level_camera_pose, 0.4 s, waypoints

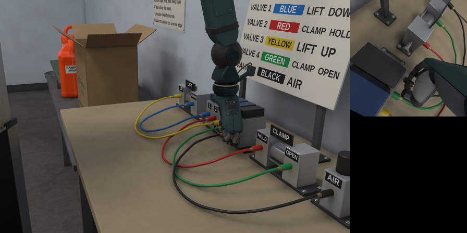R 138 370 931, -14 80 59, 22 60 -77, 1, tips 18 35 105, 19 57 107, 6 45 63. Base. Camera 406, 0 32 95, 100 -1 0
R535592483486580559522560423001t500500500i500500500m500500500 B500500500

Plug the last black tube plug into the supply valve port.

R533592482486580558522560423000t502518489i504481487
